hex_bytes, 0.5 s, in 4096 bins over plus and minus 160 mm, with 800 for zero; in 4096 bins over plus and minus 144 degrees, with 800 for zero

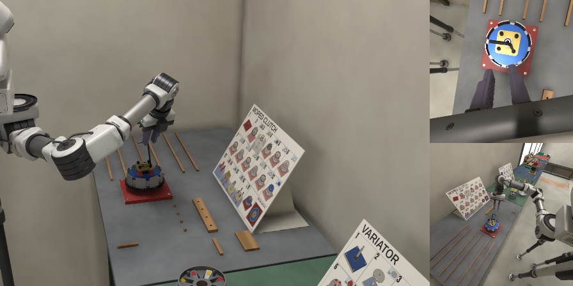R -191 682 1576, -26 91 33, 77 -1 63, 22. Base. Camera 903, 1 40 92, 100 -3 0

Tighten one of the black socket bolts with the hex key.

9668C18B789B6DE545CDA800800800
